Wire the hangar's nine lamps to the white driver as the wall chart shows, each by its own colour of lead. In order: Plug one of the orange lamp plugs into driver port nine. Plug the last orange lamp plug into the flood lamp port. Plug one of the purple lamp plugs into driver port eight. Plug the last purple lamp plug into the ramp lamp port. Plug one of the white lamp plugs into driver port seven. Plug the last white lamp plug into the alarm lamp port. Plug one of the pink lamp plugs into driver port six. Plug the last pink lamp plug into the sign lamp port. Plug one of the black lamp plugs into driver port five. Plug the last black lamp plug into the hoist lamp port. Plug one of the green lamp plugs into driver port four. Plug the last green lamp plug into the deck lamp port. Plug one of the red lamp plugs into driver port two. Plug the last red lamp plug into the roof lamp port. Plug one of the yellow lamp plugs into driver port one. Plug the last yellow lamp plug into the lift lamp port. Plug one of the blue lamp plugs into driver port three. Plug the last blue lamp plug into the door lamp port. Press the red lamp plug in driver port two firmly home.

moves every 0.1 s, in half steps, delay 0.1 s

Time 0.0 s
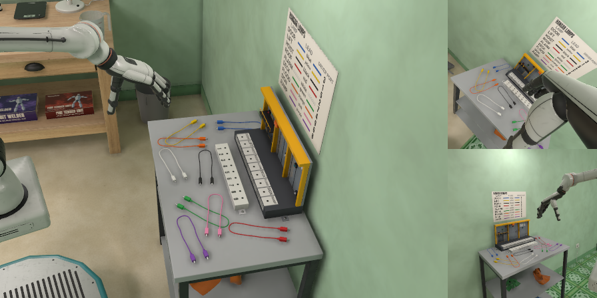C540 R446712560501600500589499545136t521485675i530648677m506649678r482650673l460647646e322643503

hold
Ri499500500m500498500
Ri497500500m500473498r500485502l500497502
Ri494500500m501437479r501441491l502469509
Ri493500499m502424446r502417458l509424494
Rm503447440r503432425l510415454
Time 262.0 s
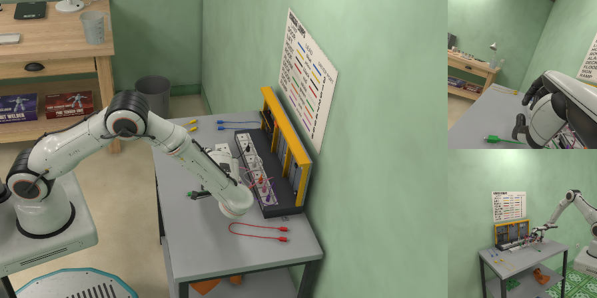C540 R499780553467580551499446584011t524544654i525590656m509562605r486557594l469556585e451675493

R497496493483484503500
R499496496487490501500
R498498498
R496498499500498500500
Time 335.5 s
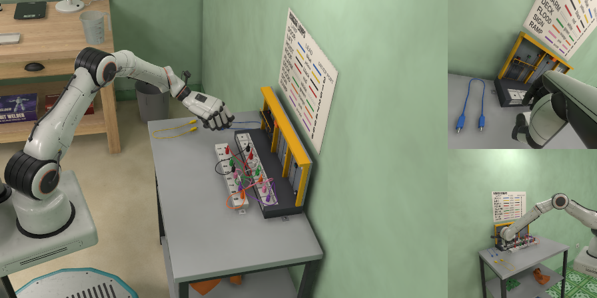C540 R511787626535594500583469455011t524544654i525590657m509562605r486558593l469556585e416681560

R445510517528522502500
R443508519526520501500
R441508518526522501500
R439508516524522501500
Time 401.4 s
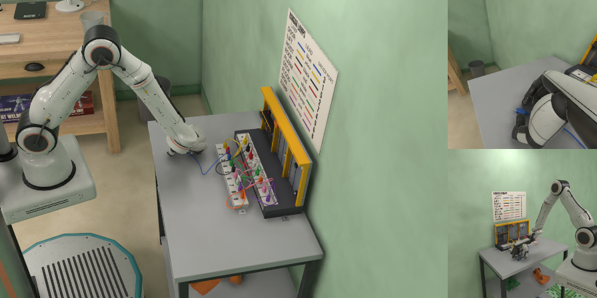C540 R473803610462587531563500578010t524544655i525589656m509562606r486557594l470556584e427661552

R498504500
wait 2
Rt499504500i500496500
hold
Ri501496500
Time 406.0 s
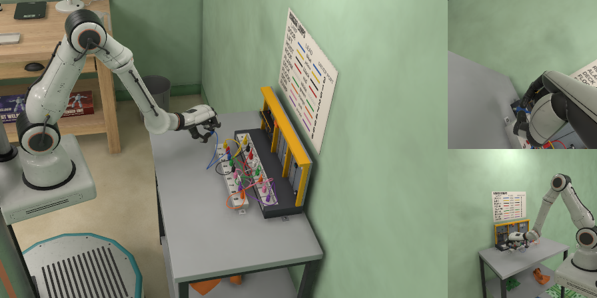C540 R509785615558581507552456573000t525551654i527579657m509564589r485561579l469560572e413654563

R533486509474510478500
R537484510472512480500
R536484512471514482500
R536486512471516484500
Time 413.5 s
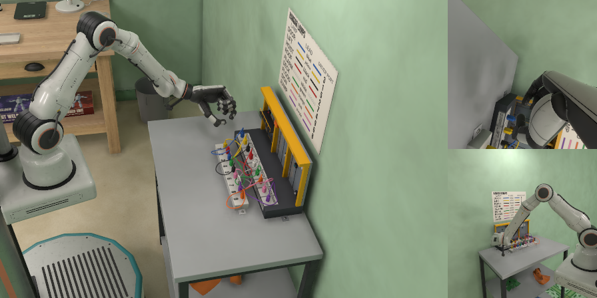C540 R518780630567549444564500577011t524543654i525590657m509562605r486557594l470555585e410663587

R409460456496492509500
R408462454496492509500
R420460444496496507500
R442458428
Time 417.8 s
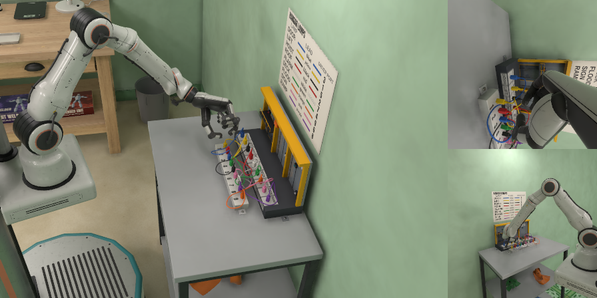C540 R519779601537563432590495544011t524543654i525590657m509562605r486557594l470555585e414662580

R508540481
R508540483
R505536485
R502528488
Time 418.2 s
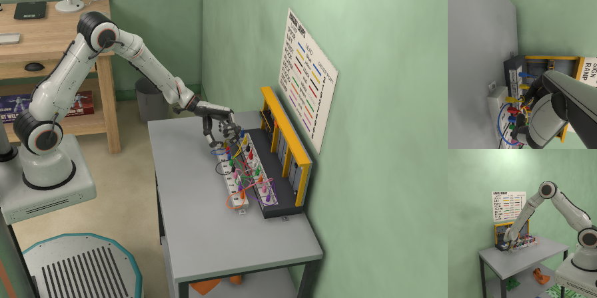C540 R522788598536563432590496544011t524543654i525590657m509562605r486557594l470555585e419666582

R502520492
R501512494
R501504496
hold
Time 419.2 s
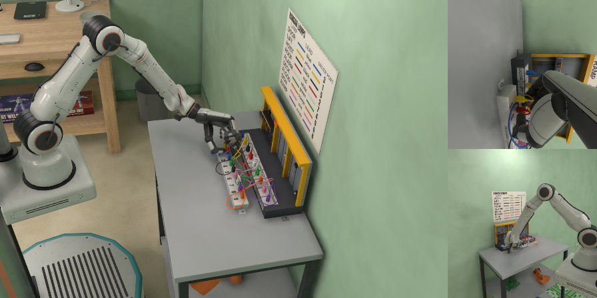C540 R522793596537563432590495544005t524548655i525586657m509562605r486557594l470555585e421668583

Ri501495500
Rt500503500i500495500
Rt500504500i500494500
Rt500502499i500497499
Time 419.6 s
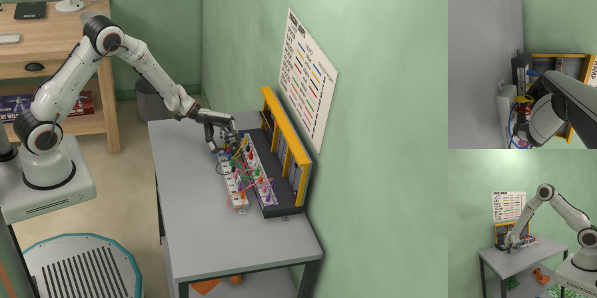C540 R522793596537563432590495544000t524550655i526581657m509562605r486557594l470555585e421668583

Rt501508496i502491495m500500497r500500497l500501497
Rt502514493i503486492m500499495r500500496l501500496
Rt502516492i503484491r500500496l501501496
R498498498m500500495r500500496l501501496
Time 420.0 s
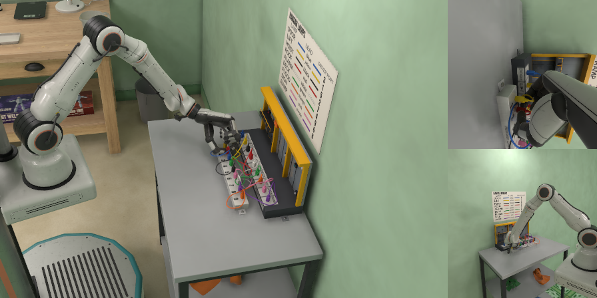C540 R522793596537563432590495544000t524551655i526579657m509562602r486557592l470556582e421668583

Rm500500495r500500496
Rt502515493r500501496l500501497
R498498498500500498500m500500496r500501496l500501497
R497502495505500495500m500500496r500501496l500501497
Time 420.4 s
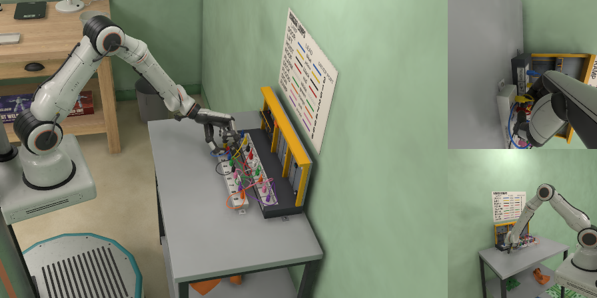C540 R522793596537563432590495544000t524551655i526578656m509561596r486557587l470557578e421668583

R495508495508500493500
R495510495507500495500m500501497r500501496l500501497
R497510495
R497510495502500498500m500502498r500502498l500501498
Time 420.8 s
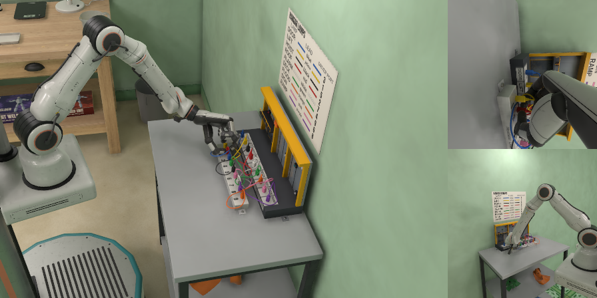C540 R522793596540564434589490544000t523552654i526578656m509562592r486558582l469558574e421668583

R497512495
R495514495500500498500m500501498r499502499
R495514493500500498500
hold
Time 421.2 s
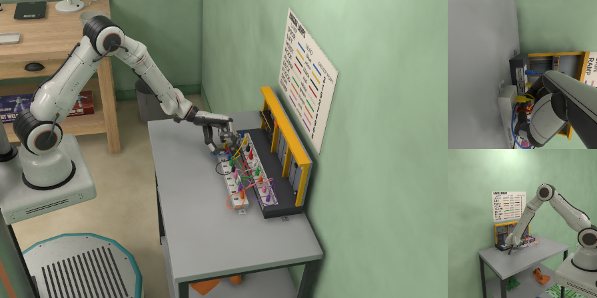C540 R522794596541564435589487544000t522552654i526579656m509564589r486560580l469559572e421668583

hold
R497510493497500504500
R497504495497500505500
R499500496496500509500
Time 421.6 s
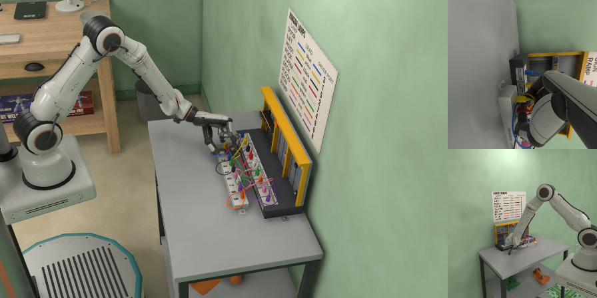C540 R522794596541564435589487544000t522552654i526579656m509564589r485560580l469559572e421668583

R498498498496500509500
R498498498497500505500
hold
hold
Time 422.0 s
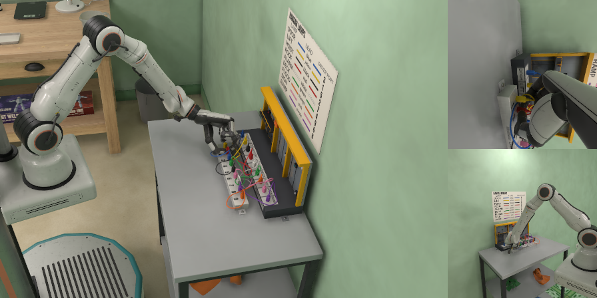C540 R522793596537565433589494544000t524552654i526579656m509564589r485560580l469559572e421668582

Ri503486492
Rt502510495i502491495m500499504r500499502l501499502
Rt501500498i500502498m500499508r500499505l501498505
R498500498t500493501i498510500m499499514r500499509l502496508
Rt500492501i498511500m499499512r500498506l501497509
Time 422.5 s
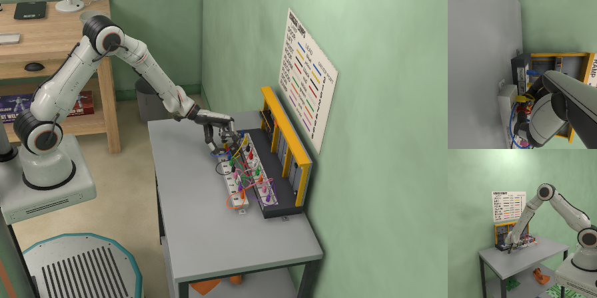C540 R522794596537565433590494544001t524550654i526582655m509562597r486559585l470557577e421668582

Rt500492501i498509501r500499503
Rt500497500i499505501m500500503r500500503l500500504
Rr500500503
Rt500501500r500500503
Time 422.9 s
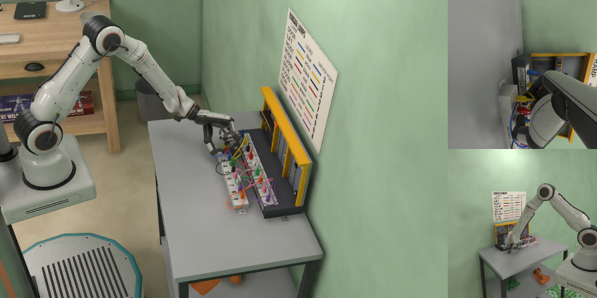C540 R522794596537565433590494544012t524543655i524592657m509562605r486558591l470555584e421668582

Rr500500502
Ri500499500r500499502
Rt500503499i500498499r500499501
R498494500t501506498i501494498m500500496r500500497l501501497
R495476505502498498500t501509496i502491496r500500496l501501496
R491454512505498497500i501492497m500500495r500500496
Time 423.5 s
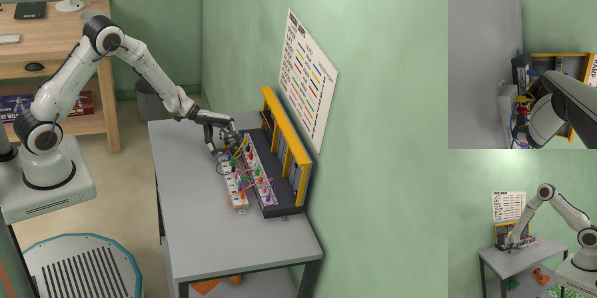C540 R522793596537565433590494544008t524546654i525590656m509562604r486557592l470556584e420668582

R486436518505496495500t499494502i499503502m500500503r500500503l500500502
R478430516505496495500m500500503r500500503
R467428493502498498500r500500503
R458436467497500505500t500498501m500500502r500500502l500499501
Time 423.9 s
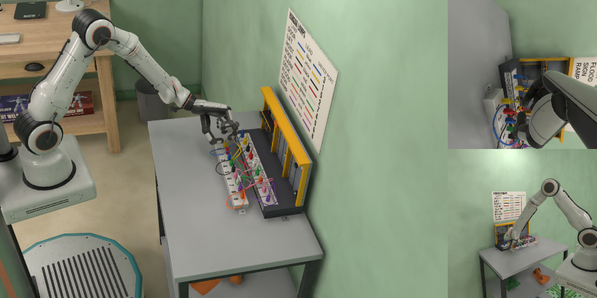C540 R518779600542566437588488547009t524545654i525589657m509562604r486557592l470556584e410657576

R451438451496502509500
R452442447498504512500
R454444447500504510500
R457450452500502510500
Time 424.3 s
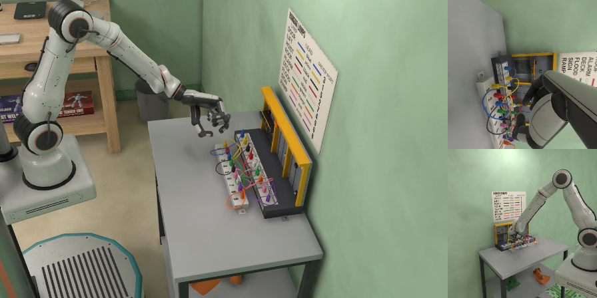C540 R508766590538567436588494547010t524544655i525589657m509561605r486557594l469555584e397647564

R460456457498502508500
R467462464499504506500
R474468470501504504500
R479474475501502504500
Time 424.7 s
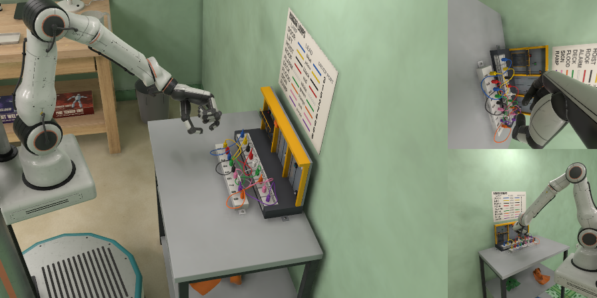C540 R500757582535569437589498546010t524544655i525590657m509561605r486557594l469555584e386643555

R487486483
hold
hold
hold
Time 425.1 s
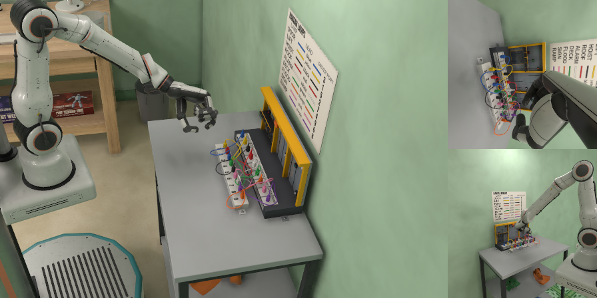C540 R497755580533570437589499546010t524544655i525590657m509561605r486557594l469555584e384642553

hold
hold
hold
hold
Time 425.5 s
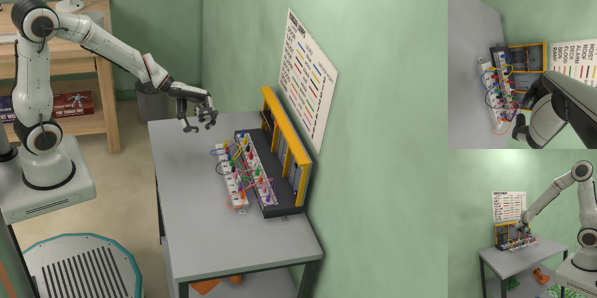C540 R497755580533570437589499546010t524544655i525590657m509561605r486557594l469555584e384642553

hold
hold
hold
hold
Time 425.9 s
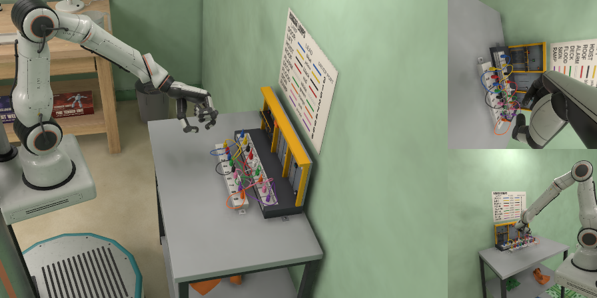C540 R497755580533570437589499546010t524544655i525590657m509561605r486557594l469555584e384642553

done
